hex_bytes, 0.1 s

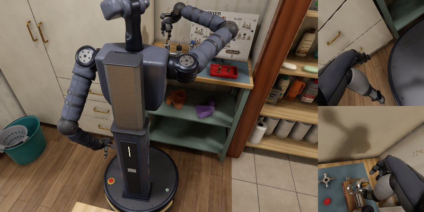R 54 635 1343, 0 100 -1, -53 1 85, 28, tips 15 16 125, 15 75 126, 6 44 75, -10 40 66, -21 39 59. L -334 1264 901, 0 100 0, -16 0 -99, 96, tips 15 12 123, 21 -106 124, 4 -106 125, -13 -107 122, -28 -104 102. Base. Camera 1673, 1 68 73, 100 -1 0

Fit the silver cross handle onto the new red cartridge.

8B07E48A7800800800BD18007B57F38007EA7F3800800800800800800800800800800800800800800800000800800800800800800800800800800800800800800800800800800
